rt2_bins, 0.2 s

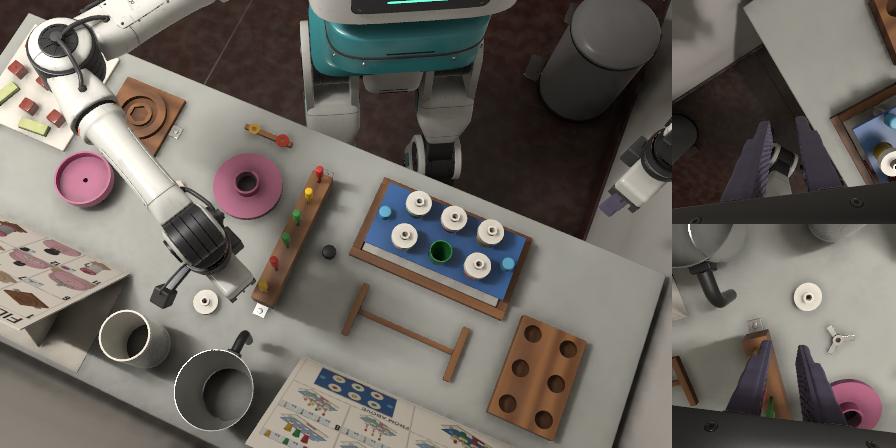R 487 -323 130, 0 1 -100, -77 -64 0, 28. L 409 310 163, 0 0 -100, 64 -77 0, 28. Base. Camera 728 -157 1185, -29 1 -96, 7 100 -1

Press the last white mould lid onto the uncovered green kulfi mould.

0 134 98 112 128 128 128 200 128 128 128 128 128 128 200 128 128 128
